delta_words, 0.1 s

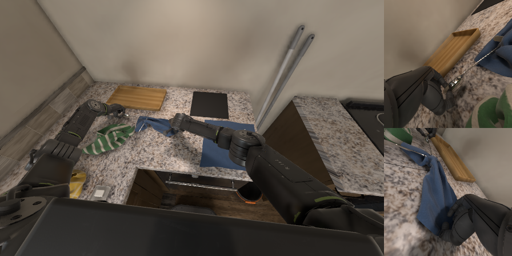R -106 628 435, 0 100 0, -44 0 90, 7, tips 15 25 90, 15 53 92, 5 36 62, -8 34 55, -18 33 50. L -427 601 522, 2 100 8, -31 8 -95, 0, tips 15 -32 91, 16 -45 91, 6 -38 53, -8 -36 47, -18 -35 43. Base. Head 6 54. Camera 1540, 0 81 58, 100 0 0

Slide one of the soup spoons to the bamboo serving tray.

R right 3 down 3 near 1 tipaway 0 open 1t500500500i499501502m500500501r500500500l500500500 L away 1 tipaway 0t501494497i501505497m500500500r500500500l500500500 B500500500
